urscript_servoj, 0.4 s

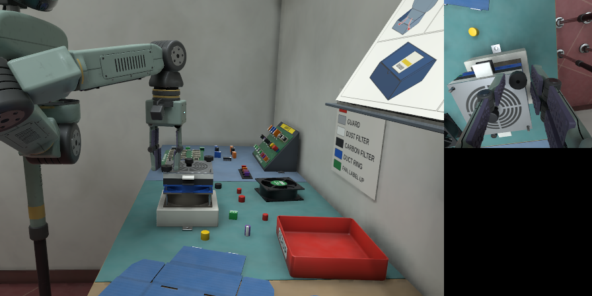R joints 87 110 -58 130 -54 99 152, 516 -72 158, 0 0 -100, -98 18 0, 37. Torso joints 567. Base. Camera 592 -880 366, 7 98 -21, 100 -6 3
servoj([1.5146, 1.9143, -1.0174, 2.2644, -0.9502, 1.7351, 2.6537])
rq_move(177)
set_torso([0.567])
set_base([0.000, 0.000, 0.0000])

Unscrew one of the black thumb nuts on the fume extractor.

servoj([1.5162, 1.9100, -1.0251, 2.2723, -0.9579, 1.7276, 2.6547])
rq_move(226)
set_base([0.000, 0.000, 0.0001])
